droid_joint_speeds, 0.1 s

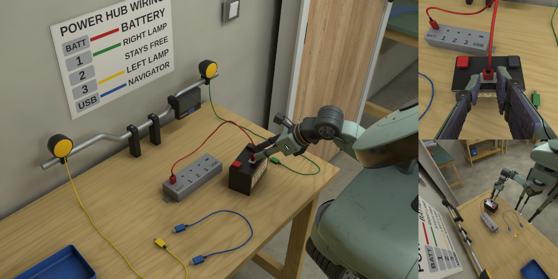R joints 109 79 -55 137 -83 78 15, 585 -184 982, 68 17 -71, 23 -97 -1, 24. Torso joints 590. Camera 19 647 1823, 54 -57 -62, -72 -69 0

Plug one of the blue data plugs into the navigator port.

[0.11, 0.10, 0.39, -0.08, 0.51, 0.22, -0.16, 0.80, 0.000]
